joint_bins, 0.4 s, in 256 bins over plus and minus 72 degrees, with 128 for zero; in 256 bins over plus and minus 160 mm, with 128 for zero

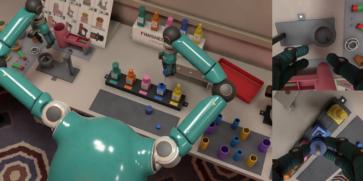R joints 138 61 -68 96 112 -106 -149, 497 -110 200, 1 0 -100, -76 -64 -1, 20, tips 0 -19 145, 12 18 146, -12 17 147. L joints 150 108 -96 93 -74 109 97, 456 483 183, 0 0 -100, 17 99 0, 28, tips 0 23 146, 12 -22 147, -12 -22 146. Torso joints 279. Base. Camera -477 -301 1520, 52 18 -84, 35 -94 2

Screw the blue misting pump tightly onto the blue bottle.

126 127 130 132 128 129 106 9 128 128 128 128 128 128 128 128 128 128 128 128 128 128 128 128 57 128 128 128 128 128 128 128 128 128 127 128 128 128
